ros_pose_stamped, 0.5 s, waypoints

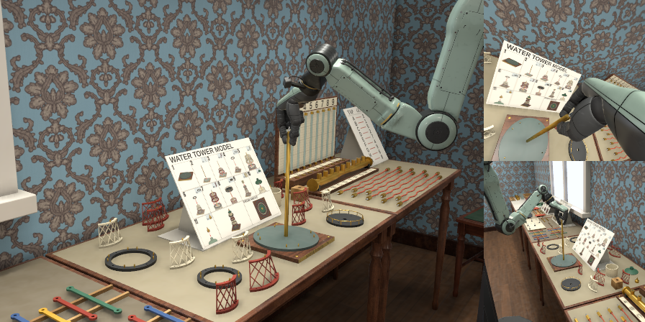R 479 246 1085, 1 0 -100, 98 -19 1, 3, tips 16 40 149, 22 70 150, 8 54 75, -13 51 68. Base. Camera -621 1233 1348, 78 -58 -22, -59 -80 1
pose: {position: {x: 0.4793, y: 0.2455, z: 1.0849}, orientation: {x: 0.772, y: 0.636, z: 0.003, w: 0.002}}
gripper: {position: 0.0028}
thumb: {thumb_x: 0.0161, thumb_y: 0.0403, thumb_z: 0.1487}
index: {index_x: 0.0218, index_y: 0.0702, index_z: 0.1504}
middle: {middle_x: 0.0085, middle_y: 0.0541, middle_z: 0.0752}
ring: {ring_x: -0.0135, ring_y: 0.0515, ring_z: 0.0676}
base: {forward: 0.0000, left: 0.0000, turn_left: 0.000}

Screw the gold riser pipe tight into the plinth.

pose: {position: {x: 0.4795, y: 0.2454, z: 1.0847}, orientation: {x: 0.771, y: 0.636, z: 0.002, w: 0.002}}
gripper: {position: 0.0063}
thumb: {thumb_x: 0.0189, thumb_y: 0.0385, thumb_z: 0.1486}
index: {index_x: 0.0209, index_y: 0.0736, index_z: 0.1505}
middle: {middle_x: 0.0080, middle_y: 0.0529, middle_z: 0.0832}
ring: {ring_x: -0.0134, ring_y: 0.0483, ring_z: 0.0767}
